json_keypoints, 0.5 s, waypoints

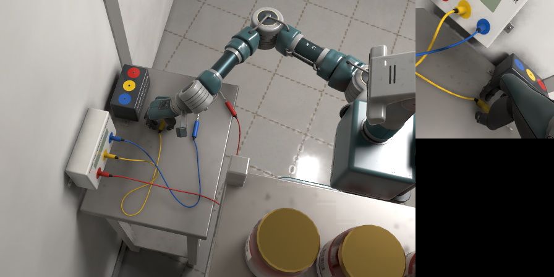R 621 -15 15, 1 1 -100, 100 2 1, 29, tips 15 24 125, 24 69 125, 6 69 125, -10 40 66, -22 39 59. Base. Camera 392 529 1211, 6 -41 -91, -98 -22 3
{"arm": {"points": [620.3, -15.2, 135.2, 596.2, -15.2, 15.1, 645.6, -14.0, 15.4], "thumb": [14.8, 24.3, 124.9], "index": [23.6, 68.6, 125.2], "middle": [5.8, 68.8, 125.4], "ring": [-9.8, 40.1, 65.8], "little": [-21.5, 39.0, 59.4]}, "base": [0.0, 0.0, 0.000]}

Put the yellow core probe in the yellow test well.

{"arm": {"points": [620.5, -16.2, 135.0, 601.8, -16.0, 14.9, 640.1, -15.1, 15.1], "thumb": [15.0, 30.1, 124.2], "index": [23.6, 62.8, 125.2], "middle": [5.8, 61.3, 125.4], "ring": [-9.8, 40.0, 65.9], "little": [-20.5, 38.9, 59.0]}, "base": [0.2, -0.1, 0.000]}
